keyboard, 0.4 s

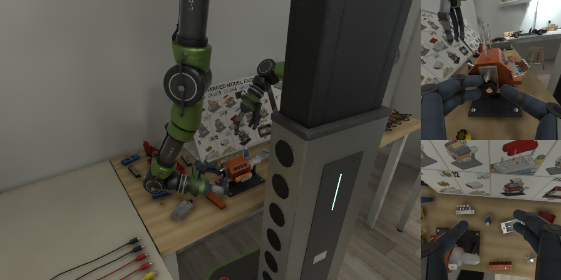R 123 509 979, -15 98 10, 75 5 65, 73, tips 0 -46 145, 12 44 147, -12 44 147. L 33 577 769, 79 15 59, 56 21 -80, 26, tips 0 22 129, 12 -20 130, -12 -21 131. Base. Camera 1421, -1 50 87, 100 3 0

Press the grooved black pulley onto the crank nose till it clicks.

L> a8 s5 z2 thumb 0 0 1
